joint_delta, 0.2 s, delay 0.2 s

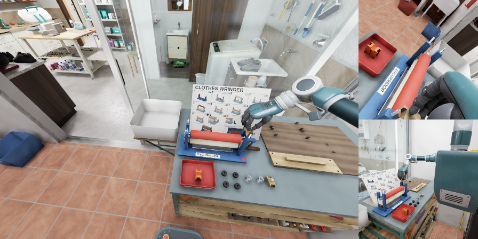R joints 94 61 -97 82 129 -76 -77, 532 -256 211, 0 2 -100, -4 100 2, 4, tips 15 37 124, 21 56 125, 4 57 125, -11 70 126, -30 72 112. Torso joints 793. Base. Camera 133 7 635, 69 10 -72, 14 -99 0

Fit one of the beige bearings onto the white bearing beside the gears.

R476506506491517519490496t500510497i499494498m500496498r500500500l500500500 B500500500
